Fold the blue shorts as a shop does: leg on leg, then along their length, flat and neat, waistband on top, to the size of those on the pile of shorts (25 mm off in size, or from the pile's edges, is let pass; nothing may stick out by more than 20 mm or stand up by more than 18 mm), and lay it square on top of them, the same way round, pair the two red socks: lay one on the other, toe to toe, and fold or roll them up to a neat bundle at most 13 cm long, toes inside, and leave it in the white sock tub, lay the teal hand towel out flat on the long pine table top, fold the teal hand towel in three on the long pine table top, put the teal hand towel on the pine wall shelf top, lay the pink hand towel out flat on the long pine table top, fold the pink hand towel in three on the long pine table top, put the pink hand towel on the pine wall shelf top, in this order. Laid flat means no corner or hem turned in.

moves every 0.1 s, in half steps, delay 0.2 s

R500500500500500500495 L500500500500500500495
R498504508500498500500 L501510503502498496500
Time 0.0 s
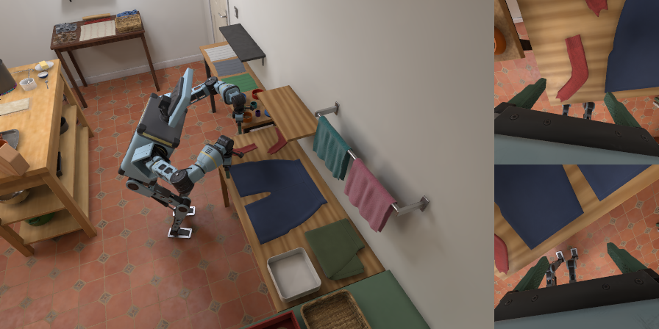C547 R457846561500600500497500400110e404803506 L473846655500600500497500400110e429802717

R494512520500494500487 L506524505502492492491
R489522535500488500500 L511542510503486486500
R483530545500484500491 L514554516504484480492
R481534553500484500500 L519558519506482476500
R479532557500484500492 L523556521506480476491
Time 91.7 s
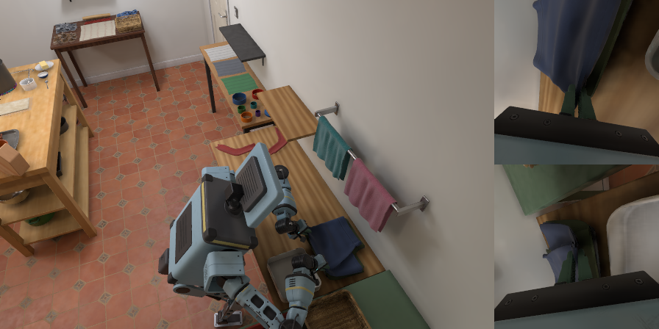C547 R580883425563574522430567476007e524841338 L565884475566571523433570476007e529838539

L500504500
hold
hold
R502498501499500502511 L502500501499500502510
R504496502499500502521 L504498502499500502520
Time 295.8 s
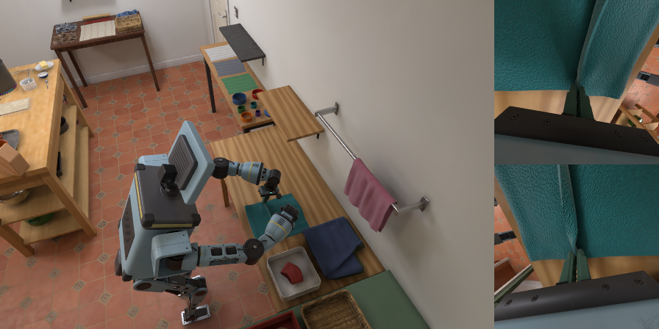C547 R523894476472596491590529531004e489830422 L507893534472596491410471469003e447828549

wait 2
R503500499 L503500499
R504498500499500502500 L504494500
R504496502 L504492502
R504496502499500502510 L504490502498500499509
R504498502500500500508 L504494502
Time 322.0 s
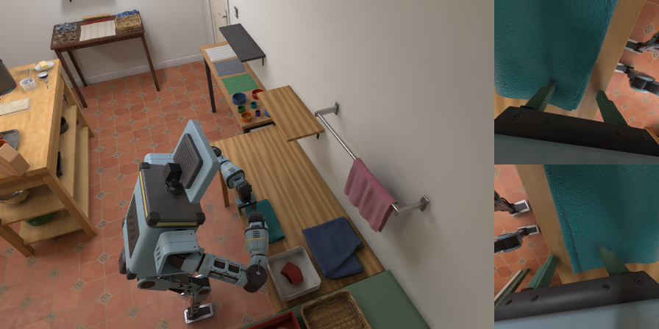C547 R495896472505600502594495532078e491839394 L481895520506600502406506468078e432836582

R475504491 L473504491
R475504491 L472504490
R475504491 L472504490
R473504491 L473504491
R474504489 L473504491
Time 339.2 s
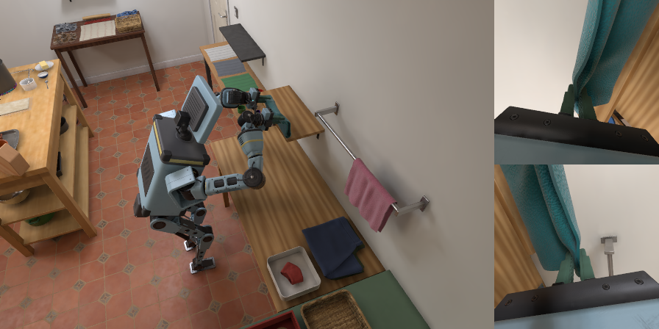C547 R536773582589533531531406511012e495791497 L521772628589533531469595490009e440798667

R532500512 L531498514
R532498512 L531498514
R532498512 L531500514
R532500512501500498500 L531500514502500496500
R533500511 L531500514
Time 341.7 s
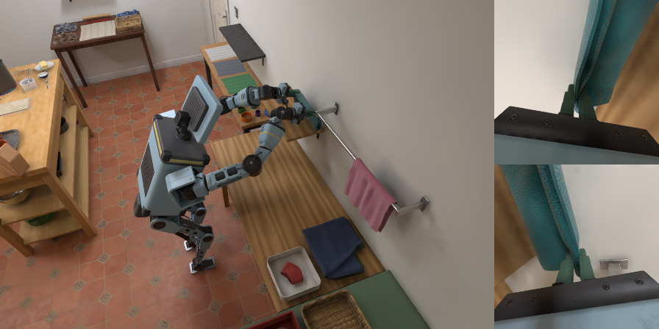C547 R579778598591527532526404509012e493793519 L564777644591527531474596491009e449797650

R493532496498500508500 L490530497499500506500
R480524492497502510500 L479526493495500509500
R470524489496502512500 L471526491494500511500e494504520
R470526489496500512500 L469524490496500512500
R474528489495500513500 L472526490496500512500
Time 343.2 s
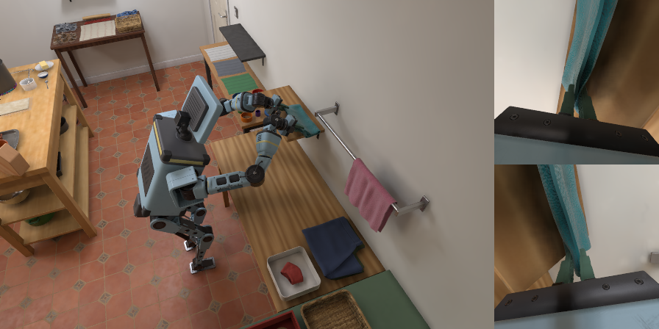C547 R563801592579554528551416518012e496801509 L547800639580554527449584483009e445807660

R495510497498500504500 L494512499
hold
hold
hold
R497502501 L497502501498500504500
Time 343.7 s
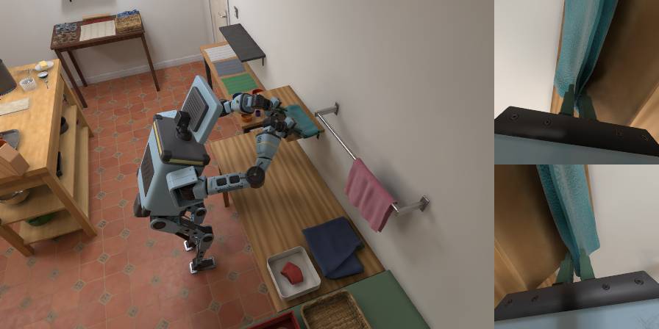C547 R561804591578557527554418519012e496803509 L546803638578556527447583482009e445808660

R495502502 L493502501
R491504500 L490502502498498504500
R488502501499500502510 L490502502498498504510
R493500501499500502503 L495500502498500504506
R499498502 L499498502499500502513
R504496502500500500504 L504494502
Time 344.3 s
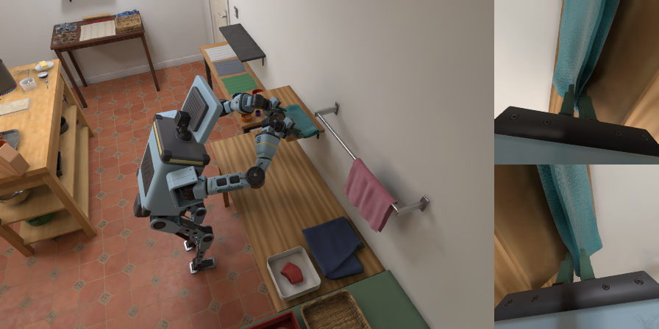C547 R559804591577558527554418519018e496803508 L544803639577558527445581481017e445808661

R504494502500500500511 L504492500500500500506
R504492502 L504492500
R504494502 L504494502
R498496499 L497498501
R488498496 L488500496
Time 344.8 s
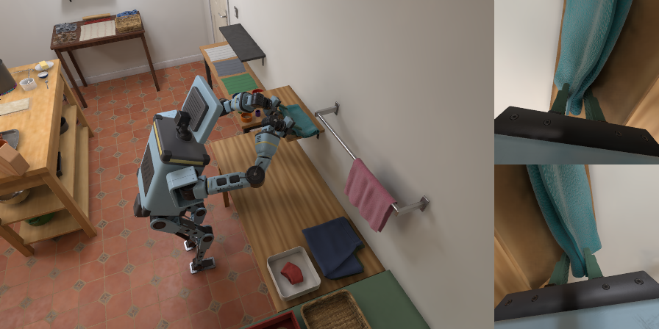C547 R560803592577558527555418519028e496802509 L545802639577558527445581481028e445807660

R481500492 L481500492
R475500491e501498480 L475498491
R472500490 L472498490
R467496489 L468498488
R464496488 L465496486
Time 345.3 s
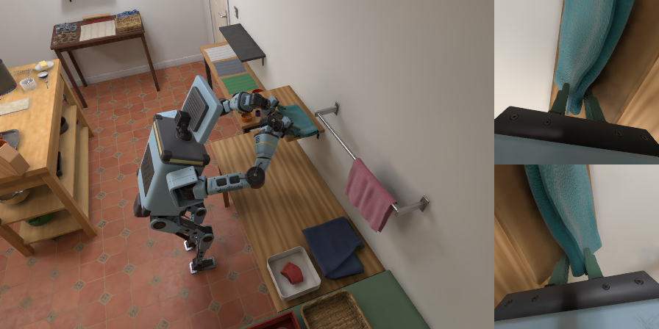C547 R556803590577557527554418519028e496802506 L540802637577558527445581481028e444809663

R462494487 L463492485
R458490485 L460486486
R456484484 L458482485
R458478485 L456480484
R460478486 L458478485e493486510
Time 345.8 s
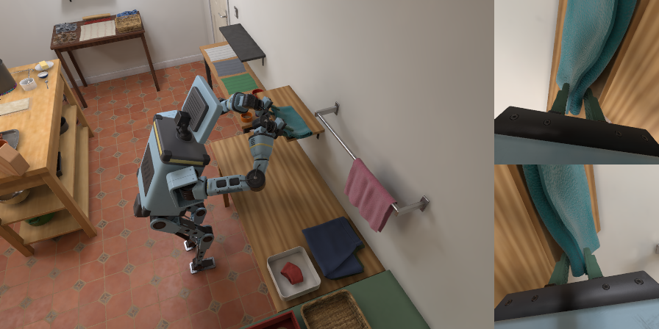C547 R544800586577557527554418519028e497801502 L529799633577558527445581481028e442809666

R464482488 L466480487e494484508
R472486490 L474486489
R487492495 L485494494
hold
hold
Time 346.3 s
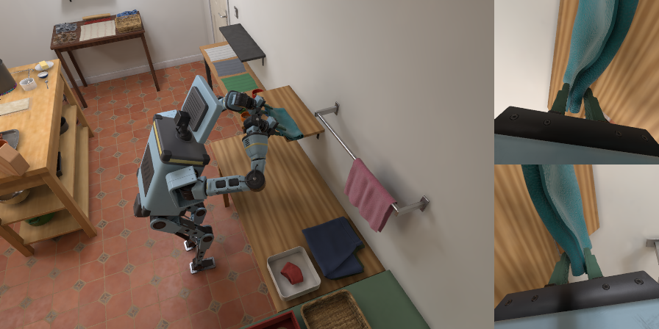C547 R536796583577557527554418519028e496799500 L520794630577558527445581481028e440806667

R500500500
hold
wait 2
R498500499 L499500497
hold
hold
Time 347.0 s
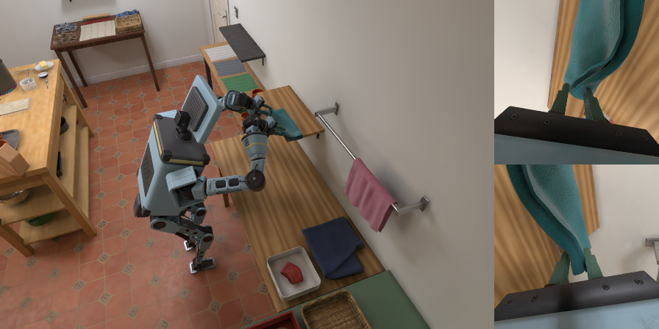C547 R536796583577558527554418519028e496799500 L520794630577558527445581481028e440806667

hold
R502500501501500498505 L497498501501500498506
R502500501502500496514 L496498500503500495517
R502500501504500493500 L494500499502500492500
R502500501505500491509 L493500496503500490511
R500502500503500490500 L493500496503500490500
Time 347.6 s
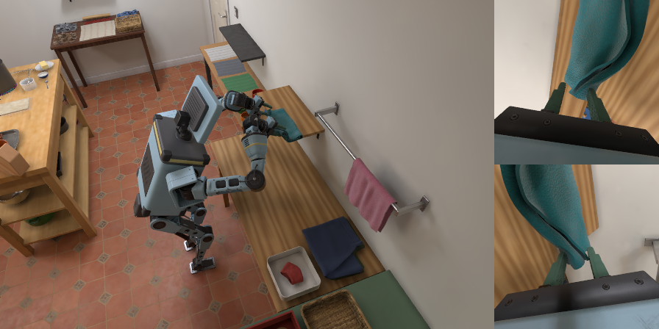C547 R536796583578556527553417518042e496800499 L519794630578556527447583482045e440807668

R500502500503500490506 L492500498505500491514
R500504500503500490500 L490502497505500491500
R500508500503500490506 L488504496504500488514
R498512499503500490500 L490506497504500488500
R498514499505500491503 L493508496503500490509
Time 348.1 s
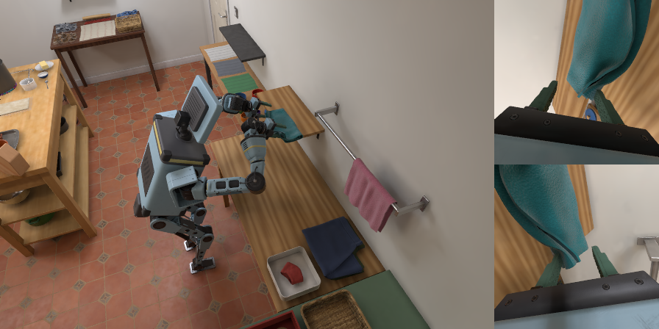C547 R536796584583547529545412515063e497802497 L517794629583548529455588484077e438809670

R498514499505500491500 L496508498502500492500
R498514499502502492503 L498508499504500493505
R498512499501500494500 L502510501503500495500
R498512499502500496500 L505510503502500496500
R498512499502500496500 L508508502
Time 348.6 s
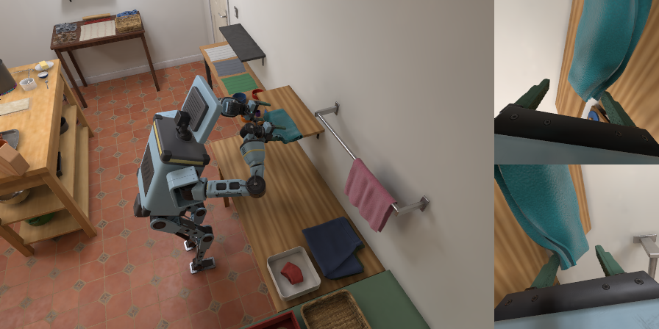C547 R535800583587539530537408513069e497806495 L516797629587539530463592487098e436813672

R497508501 L508506502501500498500
R500504500
L501500503501500498503
hold
hold
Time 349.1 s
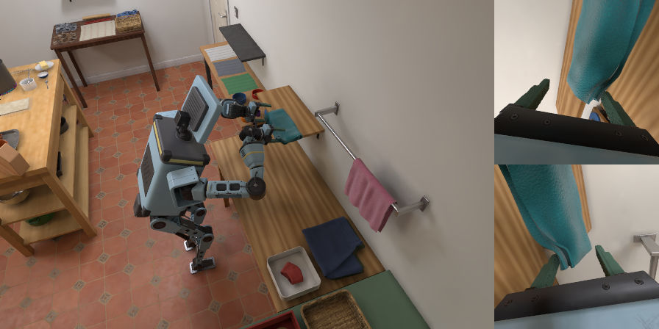C547 R535802583588538530536407512069e497808494 L517798629588538530464593488098e436814673

hold
hold
R497502501498500504504 L499504497497500505500
R495504502497500510510 L499506497495500509500
R494506503494500515500 L500508496494500515500
R494508503493500517505 L498512495492500519500
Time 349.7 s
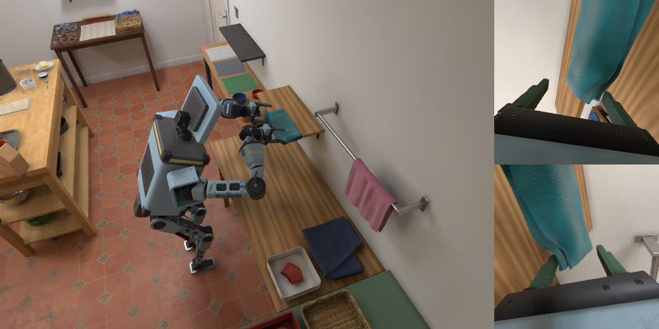C547 R534803583586541530539409513079e497807495 L517799629586541530462591486101e437814672

R492508503492500519500 L498512495492500519500
R493510501494500520506e500484509 L497512496494500520503
R492508503494500520500e500486509 L497510496492500519500
R493508501492500519505 L497512496492500520500
R494508499492500520500 L499512497492500520500
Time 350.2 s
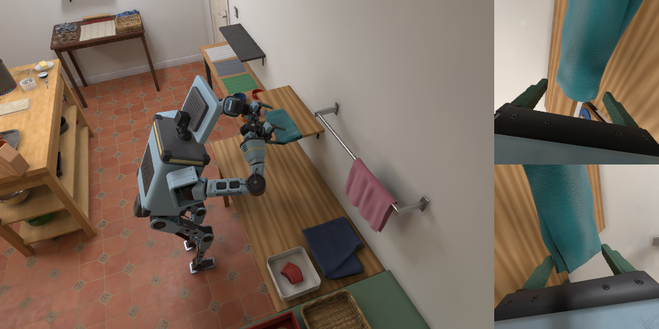C547 R532805584577558526555419519095e497804498 L516802628577559526445581480104e439812669

R496508500492500520504 L499510497492500519500e505478496
R496506500494500520500 L496508498494500520500e499466502
R494504499494500520504 L496508500494500520503e495464504
R495504497492500519500 L498508499492500519500e496468503
R496506498492498519503 L498510499492500520500e497468501
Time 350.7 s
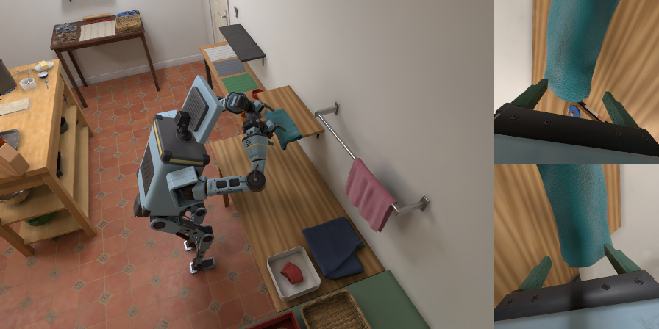C547 R531807584564573522570432524103e497802502 L516805627564573522431568476107e440805668

R498508499494500520500e498482508 L498510499492500520500e499468497
R496506500494500520500e497472505 L498508499492500519500e496468498
R496508500492500519500 L496510498492500519500e496470498
R496510498492500519500e498482508 L496512500492500519500e498476495
R498510499494500515500e496480503 L498512499494502515500e499478497
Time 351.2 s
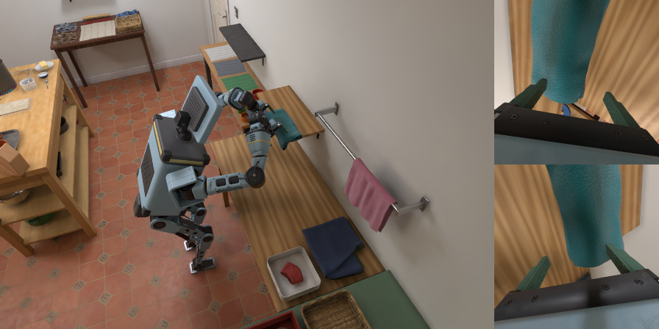C547 R530808583551584517580446527106e496797505 L515807627551585517420553472107e440796667

R498508499496500512500e497484501 L498510499496502512500e503486495
L498504499e502492496
L500502500499500502500
hold
R500502500499500502500
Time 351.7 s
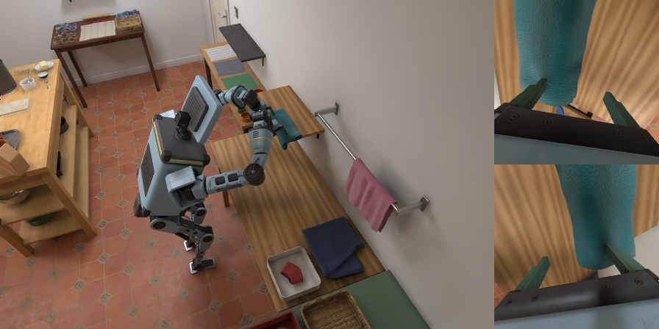C547 R529810583544589515584454529106e495794506 L515809627543589514416545471107e440793666

hold
hold
hold
hold
hold
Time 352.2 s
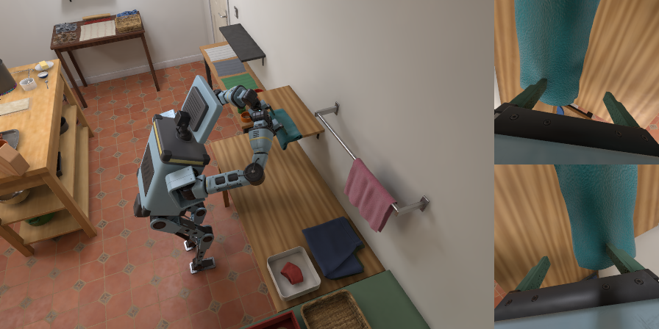C547 R529810583543589514584455529106e495794506 L515809627543589514416545471107e440793666

R502502501 L500502500
L502504501
R503504499 L502504501
R503504499 L502504501
R502504501 L502504501
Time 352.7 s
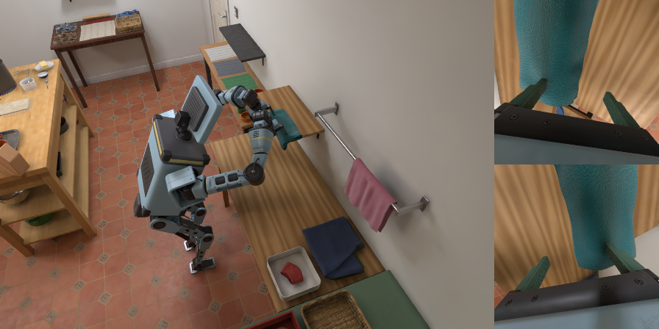C547 R530810583543589514584455529106e496794506 L515810627543589514416545471107e440794666

R502502501 L502504501
R502504501 L502504501
L502504501
R502504501 L503506499
hold
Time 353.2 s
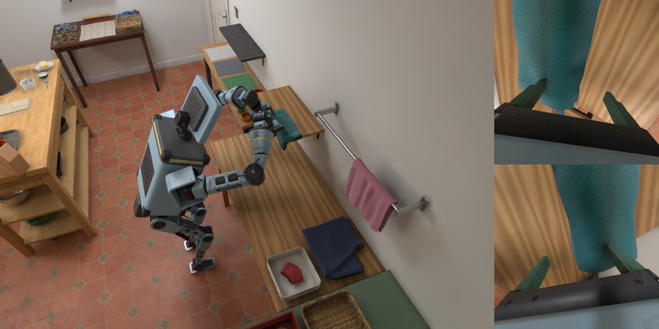C547 R530811583543589514584455529106e496795506 L515811627543589514416545471107e440794667

R502504501 L502504501
L502504501
R503504499
hold
R502502501
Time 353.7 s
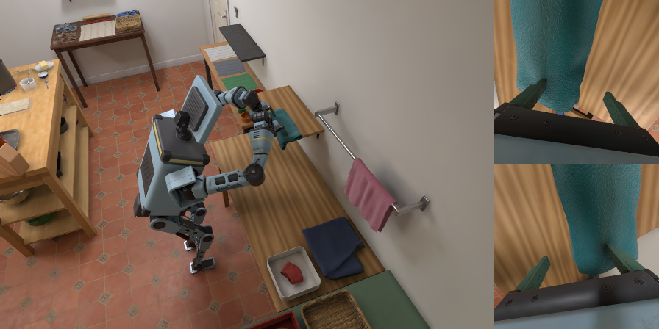C547 R530812583543589514584455529106e496795506 L516811627543589515416546471107e440795667

R502502501 L502504501
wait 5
R502502501
R502504501
L502504501
R505502503 L505504503
R510502503 L509504505
R515502506 L514502507
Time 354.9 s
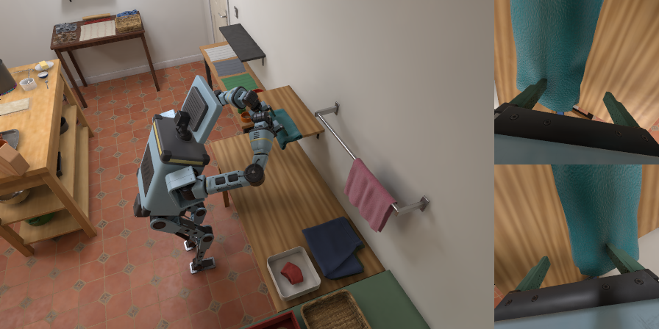C547 R530813584543589514584454529106e496795506 L516812627544589515416546471107e440795667

R519500510 L521502511
R523498512 L525500513
R523498512 L523498512
R524498510 L523498512
R524496510 L524498510
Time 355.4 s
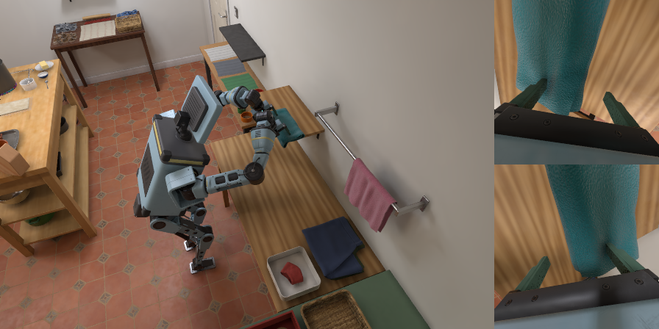C547 R536812586543589514584455529106e495795509 L521811630543589514416546471107e441794665

R523496512 L524496510
R523498512 L521496511
R523498512 L523500512
R523500512 L525502513
R524502510 L525504513
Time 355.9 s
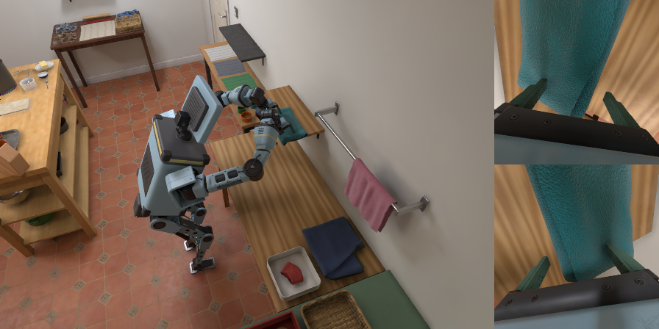C547 R542811589543589514584455529106e494793515 L527811633543589514416545471107e443793661

R526504511 L526504511
R524504510 L522504509
R518504509 L518504509
R511502506 L512504507
R505502503
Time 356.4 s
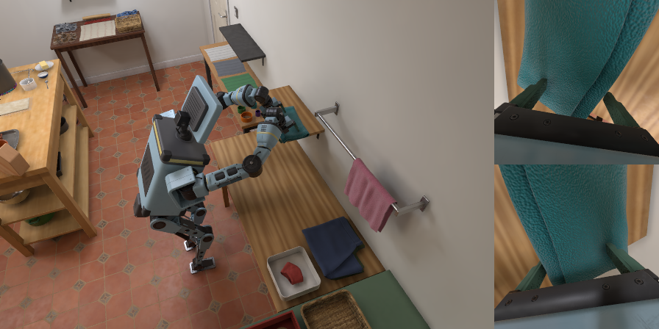C547 R548812592543589514584455529106e493792520 L533811635543589514416545471107e445793657

hold
hold
hold
R500494500 L500496500498498504500
R498488499501500503497 L498490499499498506497
R495482497499500506500 L494484495499500506500
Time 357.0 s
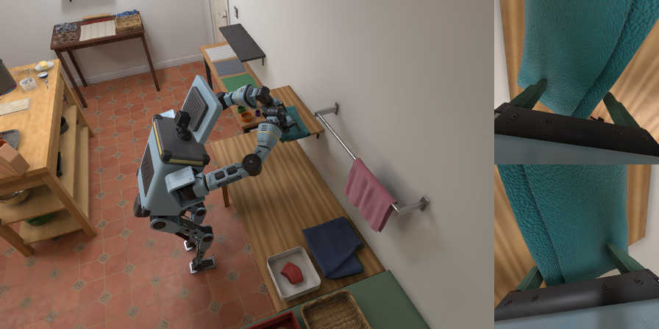C547 R548812592543589514584455529106e493792520 L534811636543589515416546471107e445792657

R487482495496500507493 L491482491497500505493
R480482494496500507494 L489480487496500507500
R478484491499500506490 L489482483498500508489
R478484491499500506500 L487484482499500506500
R478486491498500504493 L489486483498500504494
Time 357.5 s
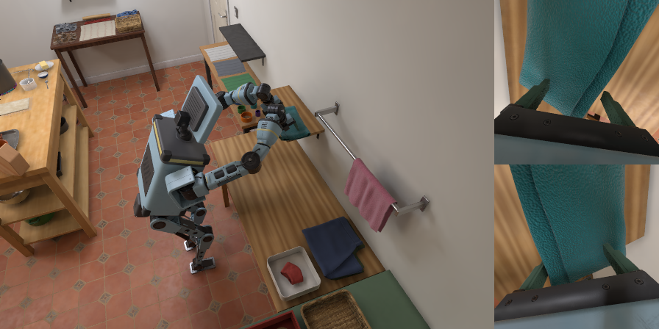C547 R545807591538592513587460530087e492789521 L531806633537592513413539470086e446788653

R480488494499500502500 L492488489
R488492496499500502500 L495490493499500502500
R498496499 L499494497
R504498505 L504498502
R511500508 L508502506
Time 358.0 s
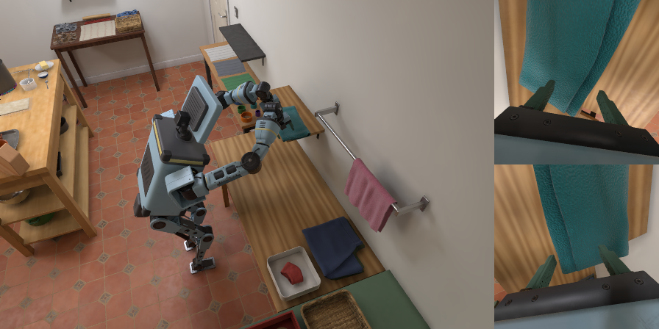C547 R541804589536593512588462530080e492788520 L529803630535593512412537469080e447786651

R513500509 L510502507
R515500510 L511500508
R515500510500500500497 L511500508500500500497
R515500510 L511500508
R515500510 L511500508
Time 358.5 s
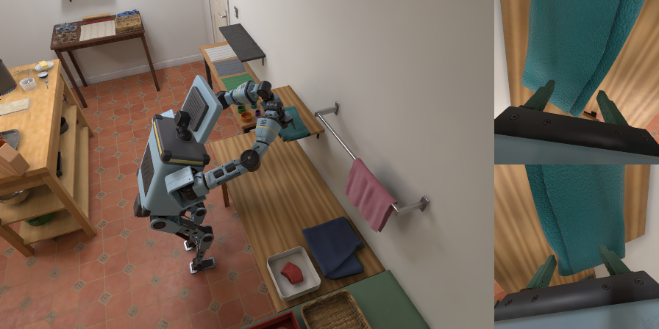C547 R544804592535593512588463530077e490786525 L532804632534593512412536469077e447786649

R515502510 L511500508
R515502510 L511502508
R517502511 L511502508
R519504512 L511502508
R517506511 L510502507
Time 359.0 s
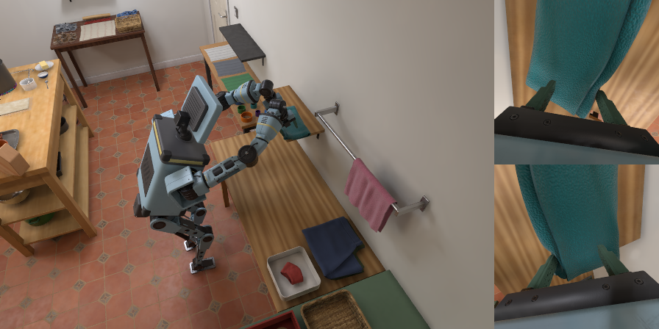C547 R548803594535593512588463530077e487784531 L535804634534593512412536469077e448785645

R513506509 L510502507
hold
hold
hold
R501508498 L498502499501500498500
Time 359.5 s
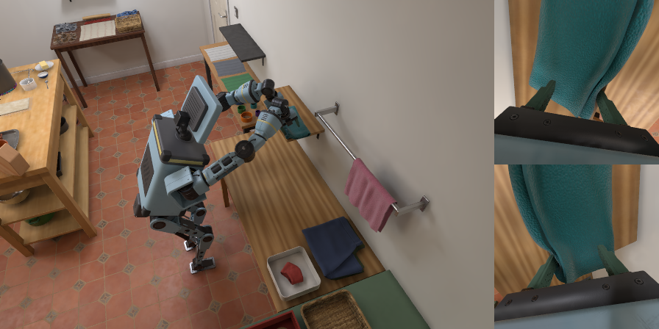C547 R550803596535593512588463530077e485783535 L536803635534593512412536469077e449784643

R496510495 L495502497
R489510490501500498500 L488500496501500498500
R485510485 L483500493
R483510484 L481498492501502498500
R483508484501500498504 L482494495
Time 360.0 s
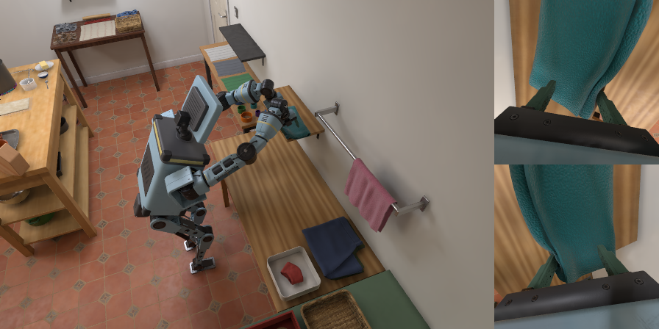C547 R548804594536592513587462530077e488785529 L534803635536593513413538469077e448786648

R484506483 L481492497501500498500
R487504482501500498508 L481492497502500496500
R488502485502500496500 L482490495502500496500
R489502490500500496507e507500474 L481486497
R493504492e508502477 L482484495499500497500e488490514
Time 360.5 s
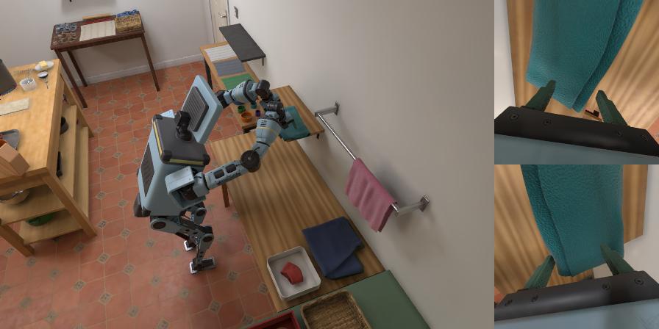C547 R543805590538591513586460530088e492789520 L529801633538591514414541471077e445787654

R493504492501498498506 L483484498500500496500
R496508495502500496500 L483484498502500496500
R498512499502500496505 L486486497502500496500
R500516500502500496500 L486482497
R500520500502500496500 L486482497502500496500
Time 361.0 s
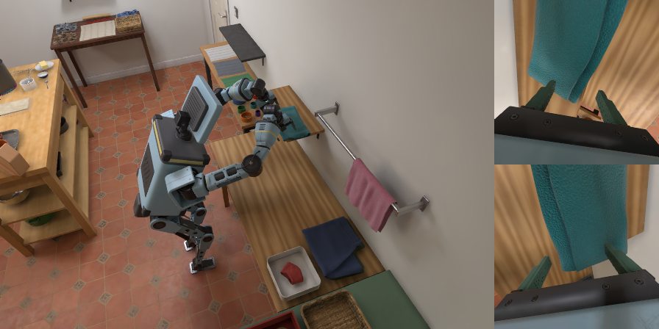C547 R542806588541590514585457530106e493791516 L525798633541590514415543471077e443785658

R500524500 L487482500502500496500
R500522500501500498500 L488482501502500496500
R500518500 L491486500
R500514500 L494490499501500498500
R500508500
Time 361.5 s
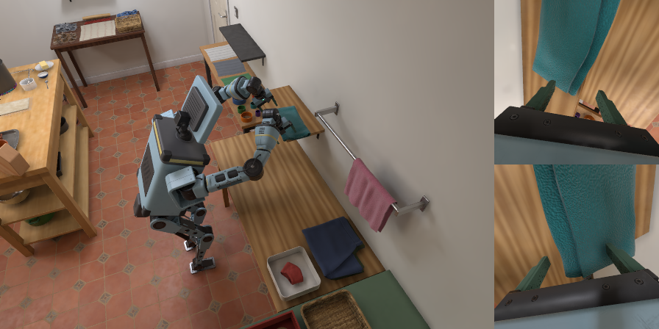C547 R542812588543589515584454529106e495795513 L521793633544588516416547471077e441783660

hold
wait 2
L500500500
R500506500
hold
R500506500
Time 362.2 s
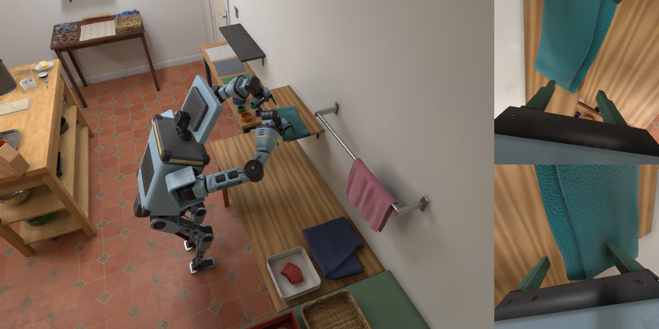C547 R542813588544588516584453529106e495795513 L520792632545588516417547471077e441783660

R500508500
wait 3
R500508500
hold
hold
R502510501
R505510503
R509508505
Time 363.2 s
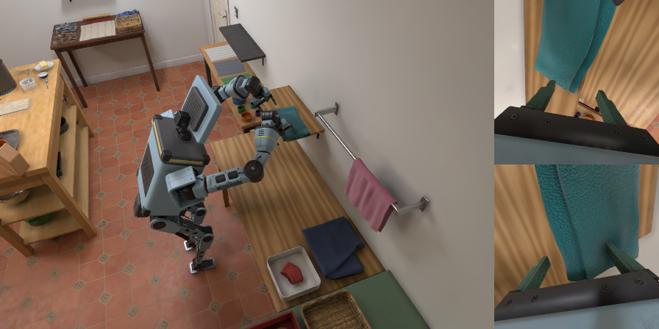C547 R542813588545588516583453529106e495796512 L520792632545588516417547471077e441783660

R512510507
R514510507
R514510507
R514510507
R514510507
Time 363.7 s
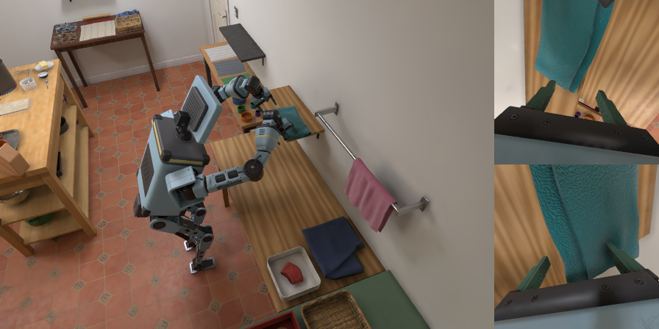C547 R544813590545588516583453529106e494795515 L520792632545588516417547471077e441783660

R514510507
R516510508
R516510508
R514510507
R511510506
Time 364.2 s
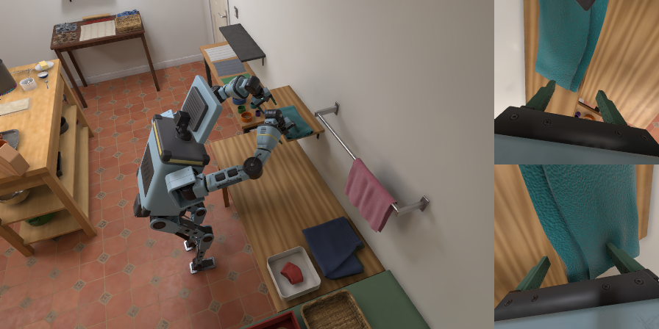C547 R548813592545588516583453529106e494794518 L520792632545588516417547472077e441783660

R510510503
hold
hold
hold
R502502501 L502500501
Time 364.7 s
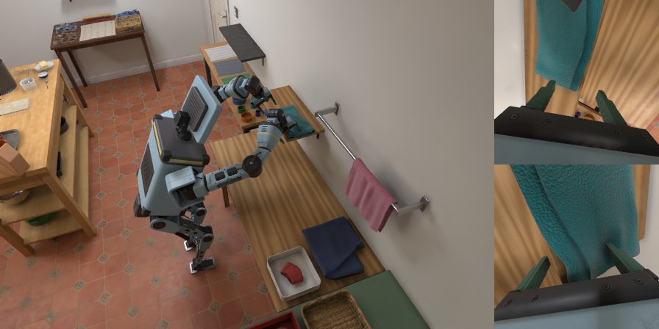C547 R549813592545588516583452529106e493794520 L520792632545588516417547472077e441783660

R502494501 L502498501
R502488501 L502496501499500497500
R500484500
R496482498 L500496500500500496500
R493480496 L500494500
R488472493499500497500 L501492498503500495500
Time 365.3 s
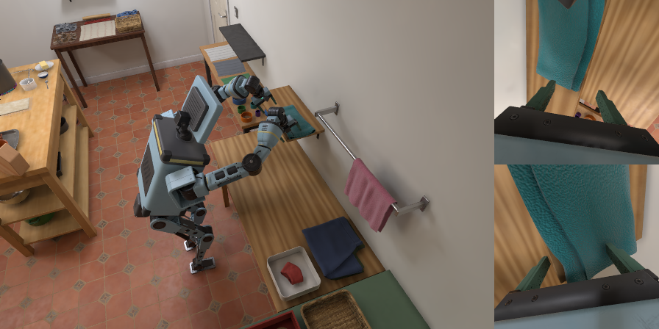C547 R550810592543589515584454529106e492792521 L521791633547587516418549471077e440783661

R482462491500500496493 L502488496505500491497
R480450487502500492500 L500482496505500487500
R481440485504500488491 L501478494505498482497
R490440485508498480500 L504476493508498477500
R498446486511496474493 L505478494511496474497
